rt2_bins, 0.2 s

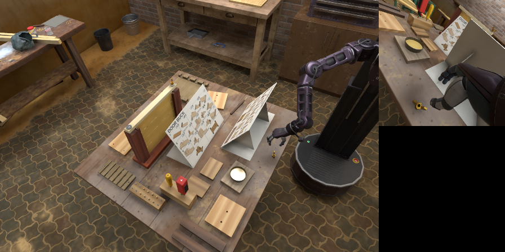R 593 -354 119, 10 -2 -99, 36 -93 5, 43, tips 13 12 104, 20 67 105, 6 67 105, -8 34 55, -18 33 50. Base. Camera 1448 -246 1232, -50 -41 -77, -56 83 -8

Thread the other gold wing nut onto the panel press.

0 125 134 94 130 141 129 119 128 128 128 128 128 128 128 128 128 128 128 128 128 128 128 128 128 128
